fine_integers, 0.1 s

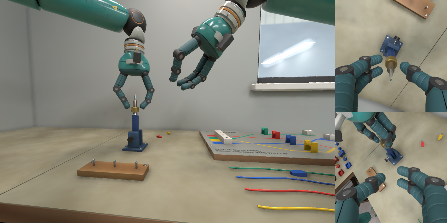R 514 19 184, 19 65 -74, 75 -58 -32, 19, tips 0 -19 146, 12 18 147, -12 17 146. L 558 155 123, 0 0 -100, -40 92 0, 29, tips 0 23 145, 12 -23 147, -12 -22 146. Base. Camera 188 11 122, 99 12 -6, 12 -99 0
51449,1886,18442,-23041,-9724,-6070,1909,0,-1861,14555,1152,1798,14713,-1151,1718,14639,55791,15544,12298,6358,-30734,-54,2895,0,2345,14529,1152,-2297,14681,-1152,-2224,14649,0,0,0

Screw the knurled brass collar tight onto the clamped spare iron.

51461,1889,18435,-23042,-9723,-6068,1941,0,-1873,14553,1152,1810,14708,-1151,1677,14577,55703,15529,11367,6347,-30732,-73,2871,0,2352,14504,1152,-2286,14616,-1152,-2215,14665,6,-19,4
